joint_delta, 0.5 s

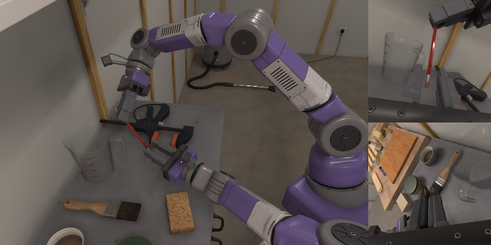R joints 39 29 -26 68 56 81 111, 449 -540 223, 66 45 -60, 9 -84 -53, 6. L joints -22 92 46 76 -32 -34 147, 407 -464 136, 34 -94 3, -93 -33 15, 26. Torso joints 248. Camera 631 32 685, -43 -63 -65, -82 57 -2

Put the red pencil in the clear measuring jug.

R434463484440451419536494 L492337423694747457407533
